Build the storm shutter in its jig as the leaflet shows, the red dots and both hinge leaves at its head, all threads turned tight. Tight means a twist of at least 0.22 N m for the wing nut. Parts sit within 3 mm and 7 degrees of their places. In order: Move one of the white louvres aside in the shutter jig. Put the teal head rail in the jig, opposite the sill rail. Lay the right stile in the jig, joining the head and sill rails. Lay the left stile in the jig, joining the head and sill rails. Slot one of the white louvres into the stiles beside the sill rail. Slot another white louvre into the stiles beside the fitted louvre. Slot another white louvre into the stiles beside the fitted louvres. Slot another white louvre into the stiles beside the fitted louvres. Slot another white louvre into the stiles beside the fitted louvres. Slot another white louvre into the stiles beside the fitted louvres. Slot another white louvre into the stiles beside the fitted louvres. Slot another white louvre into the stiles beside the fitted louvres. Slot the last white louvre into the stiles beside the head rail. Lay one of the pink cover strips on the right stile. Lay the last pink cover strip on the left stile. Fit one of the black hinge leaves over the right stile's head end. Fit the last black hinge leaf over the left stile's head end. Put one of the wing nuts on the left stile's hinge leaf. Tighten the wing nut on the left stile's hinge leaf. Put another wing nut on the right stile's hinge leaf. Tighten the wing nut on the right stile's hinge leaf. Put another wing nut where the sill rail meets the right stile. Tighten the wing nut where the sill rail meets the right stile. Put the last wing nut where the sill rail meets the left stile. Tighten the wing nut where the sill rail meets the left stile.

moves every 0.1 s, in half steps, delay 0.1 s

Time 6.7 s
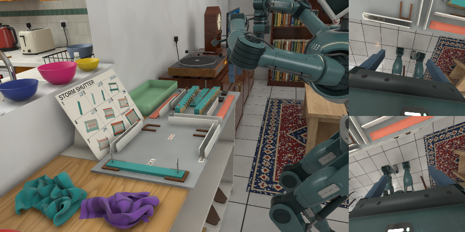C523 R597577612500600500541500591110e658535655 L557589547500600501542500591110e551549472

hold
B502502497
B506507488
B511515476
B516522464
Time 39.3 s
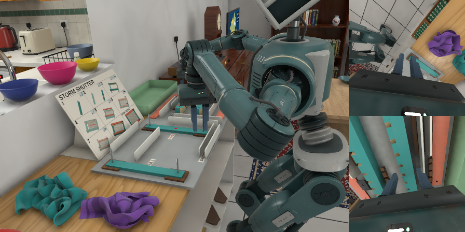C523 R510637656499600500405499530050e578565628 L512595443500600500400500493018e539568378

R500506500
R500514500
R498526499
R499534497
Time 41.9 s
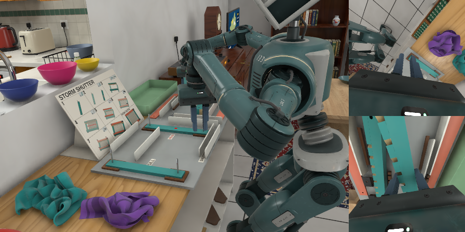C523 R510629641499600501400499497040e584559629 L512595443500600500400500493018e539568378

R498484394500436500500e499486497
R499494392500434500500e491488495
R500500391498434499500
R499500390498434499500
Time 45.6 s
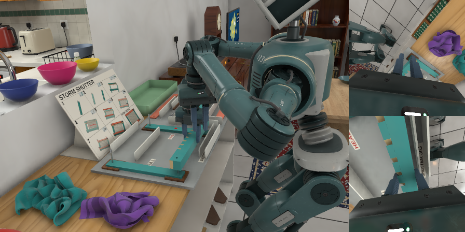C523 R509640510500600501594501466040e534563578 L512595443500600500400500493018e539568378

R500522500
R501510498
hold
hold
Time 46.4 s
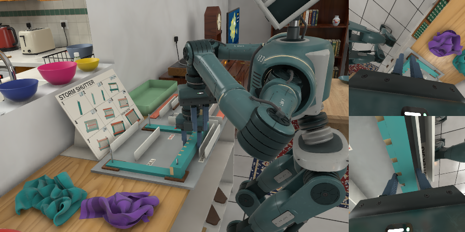C523 R509646510500600500594501466045e533566577 L512595443500600500400500493018e539568378

R500494500
R500488500
R502474501
R501460503
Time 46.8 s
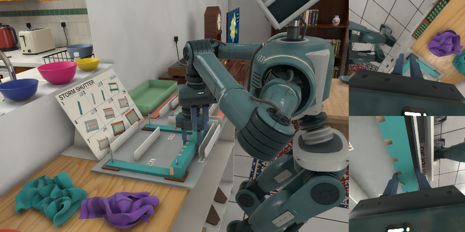C523 R509644510500600501594501466045e533566577 L512595443500600500400500493018e539568378

R502452513
R506456529
R512466554500500500505
R516476582e532476571
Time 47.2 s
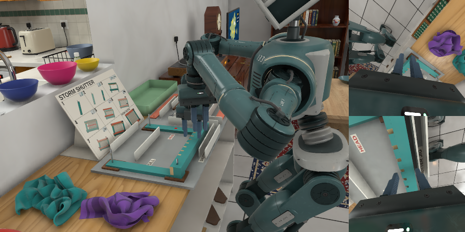C523 R510635514499600500594501466045e535560581 L512595443500600500400500493018e539568378

R520484598e544478585
R520488606e552484588
R521490608e560490587
R520492610501502498500e566492584
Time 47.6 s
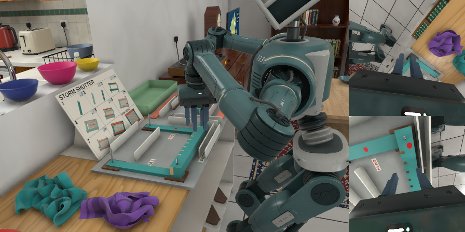C523 R514631535499600500594501466050e544556598 L512595443500600500400500493018e539568378

R522494611
R523496609
R523498609
R523500609
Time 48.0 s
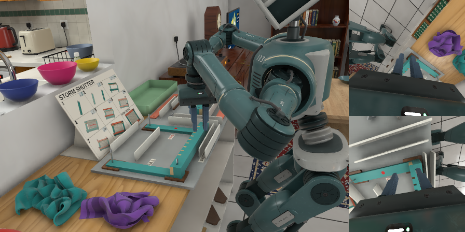C523 R519630558500600500594500465050e560555615 L512595443500600500400500493018e539568378

R522500611500502500500e587504553
R522500611
R521500608
R522500611503502499500
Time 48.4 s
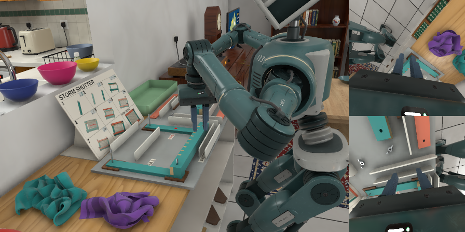C523 R524630582499600499593500464050e579557627 L512595443500600500400500493018e539568378

R522502611
R523504609
R523508609
R523512609e556510508
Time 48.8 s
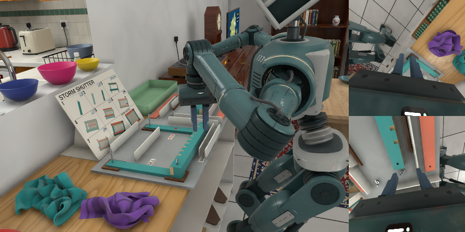C523 R528630605499600500593501464050e596561633 L512595443500600500400500493018e539568378

R523514609501502498500
R520514610
R521516601
R517518587
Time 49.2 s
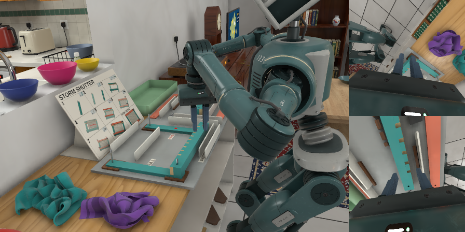C523 R533633628500600500593500463050e606564634 L512595443500600500400500493018e539568378

R511518563
R507516535
R503512514
hold
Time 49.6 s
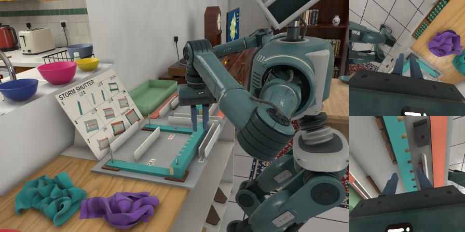C523 R535637639499600500593500463050e609566634 L512595443500600500400500493018e539568378

hold
hold
R498506499
R498514499
R498526499499500502500
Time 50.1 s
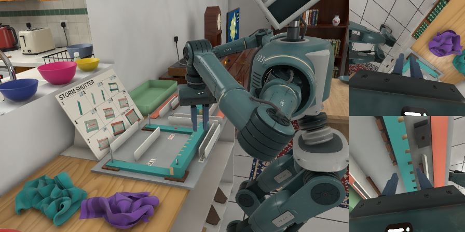C523 R535638639499600500593501463050e609566634 L512595443500600500400500493018e539568378

R498534499
R500538500
R500536500
R500528500
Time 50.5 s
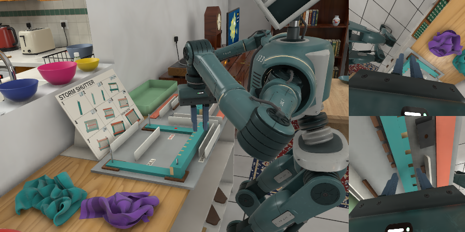C523 R534644639499600500593501463050e607567634 L512595443500600500400500493018e539568378

R500518500
hold
hold
R500500500500500500460
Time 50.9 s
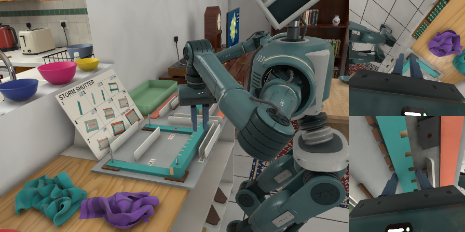C523 R534649639499600500593501463050e606568634 L512595443500600500400500493018e539568378

R500500500500500500460
R500500500500500500460
R498500499500500500460
hold
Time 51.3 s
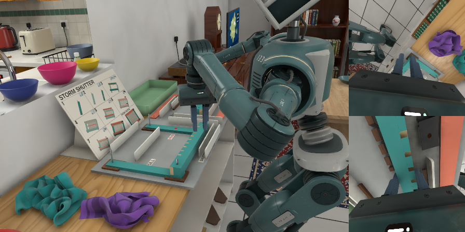C523 R534649639499600500593501463040e606568634 L512595443500600500400500493018e539568378

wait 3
R500492500
R498482499
R495464497e503488499
R487452490500502500500e498482499
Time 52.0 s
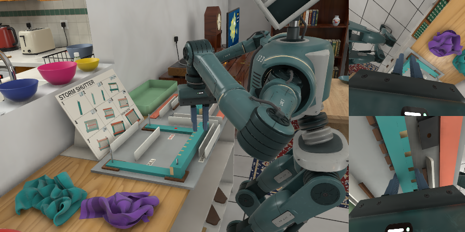C523 R534647639499600500593501463040e607568634 L512595443500600500400500493018e539568378

R471442475500506500500e480476498
R452440459501508498500e463478496
R438438448503510499500e446476493
R430442442500510500500e436476490
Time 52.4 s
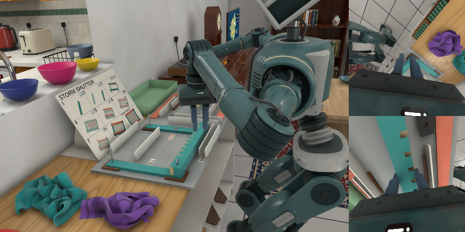C523 R529636634499600500591501459040e603564634 L512595443500600500400500493018e539568378

R426448437500512500500e426472483
R424458436500512500500e422476479
R421472434502512501500e419478472
R417486432500512500500
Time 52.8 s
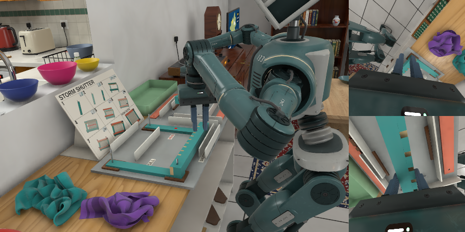C523 R513625621499600500587501451040e588559631 L512595443500600500400500493018e539568378

R414494430500514500500
R415498428500514500500
R415500428501512503500
R415498428501512503500
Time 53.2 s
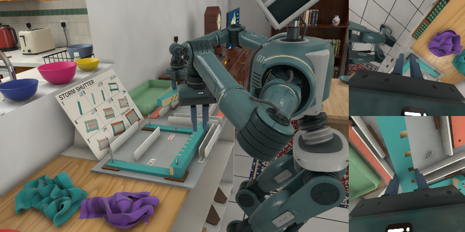C523 R496623606500600500582500443040e569557622 L512595443500600500400500493018e539568378

R416498431502514501500
R416498431500514500500
R421498434500512500500
R428500441502510501500
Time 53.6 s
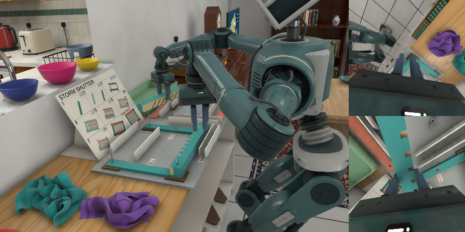C523 R477623591499600500576500435040e551559608 L512595443500600500400500493018e539568378

R446498454502508501500
R466498470502506501500
R484498488
hold
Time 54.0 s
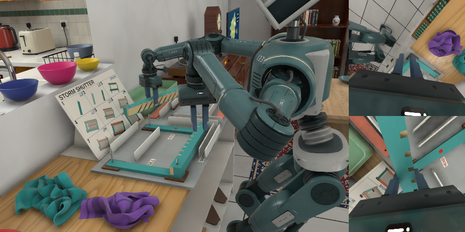C523 R466623581499600500572501430040e540562593 L512595443500600500400500493018e539568378

hold
hold
hold
B500500501
B500499509
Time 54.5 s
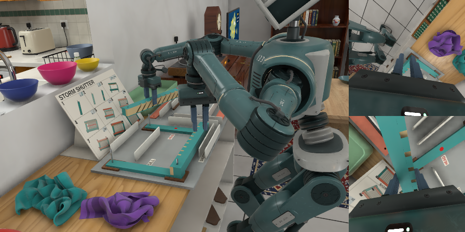C523 R465623580499600500571501430040e540562593 L512595443500600500400500493018e539568378

B500497523
B499496539
R500498500 B499494554
B499493564
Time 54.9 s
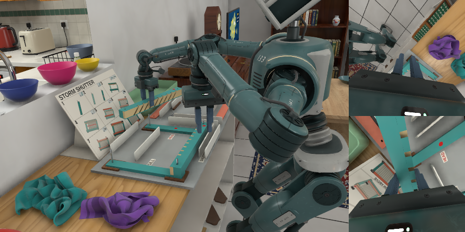C523 R461623573499600500576501435040e535562590 L516595439500600500401500486018e547568375

B499492570
B499492571
B499492568
B500493560
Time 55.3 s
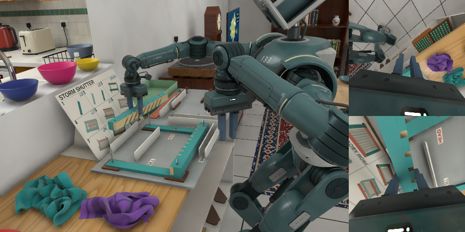C523 R450623547499600500587501451040e519562577 L531595426500600500406500467018e574568370

B500495549
B500496535
B499498519
hold
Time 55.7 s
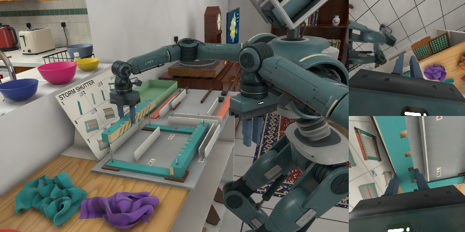C523 R445623526499600500594501465040e509562567 L544595418500600500412500453018e594568369

hold
hold
hold
hold
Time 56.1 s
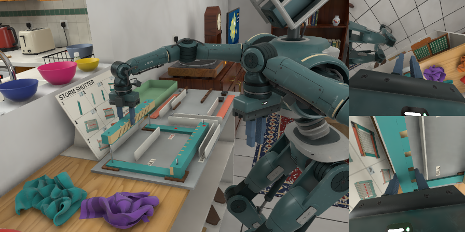C523 R445623524499600500594501465040e509562566 L545595418500600500412500452018e596568369

R500504500
R499512497
R499520497
R499520497
R500518500
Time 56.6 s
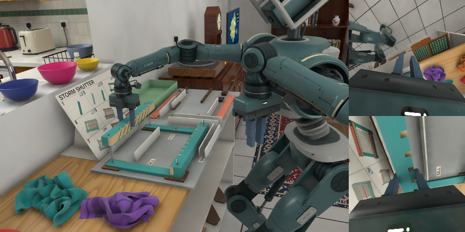C523 R445626524499600500594501465040e509564565 L545595418500600500412500452018e596568369

R500512500
R500506500
hold
hold
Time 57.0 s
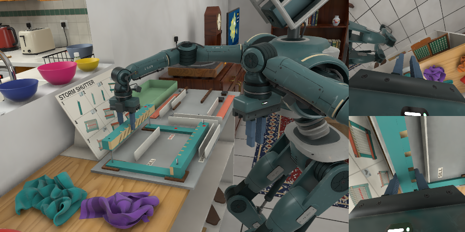C523 R445629524499600500594501465040e508565565 L545595418500600500412500452018e596568369

hold
R500498496500498500500
R500498493
hold
hold
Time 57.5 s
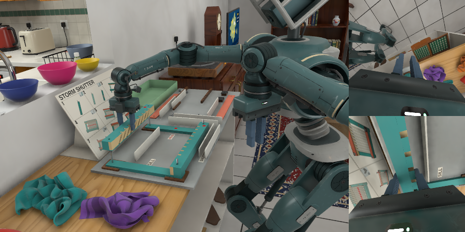C523 R445629523499600500594501466040e508565564 L545595418500600500412500452018e596568369

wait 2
R500502500
R500504500
R501510498
R500514500
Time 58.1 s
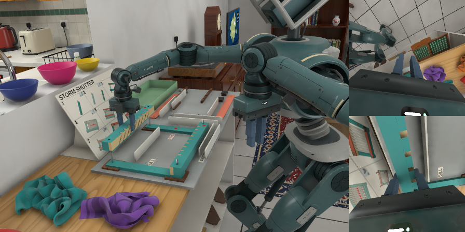C523 R445629523499600500594501466040e508566564 L545595418500600500412500452018e596568369

R500526500
R500534500
R500542500
R500542500
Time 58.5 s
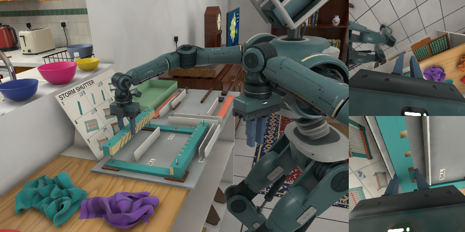C523 R445635523499600500594501466040e508569563 L545595418500600500412500452018e596568369

R500540500
R500532500
R500520500
R500510500
